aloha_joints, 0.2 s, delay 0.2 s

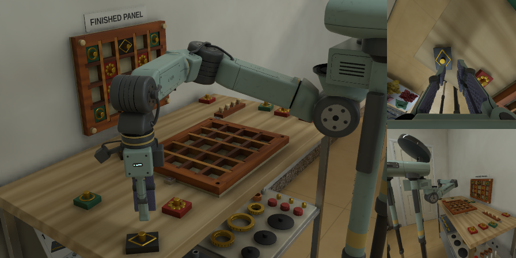R joints -17 108 -87 93 -72 93 71, 442 482 78, 0 -1 -100, 64 -77 0, 25. Torso joints 618. Base. Camera -95 995 548, 57 -73 -38, -79 -61 -3
[-0.305, 1.882, -1.512, 1.623, -1.254, 1.615, 1.246, 0.21, 0.618, 0.000, 0.000, 0.000]

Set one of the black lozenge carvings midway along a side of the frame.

[-0.374, 1.847, -1.534, 1.570, -1.291, 1.608, 1.204, 0.21, 0.619, 0.000, 0.000, 0.000]
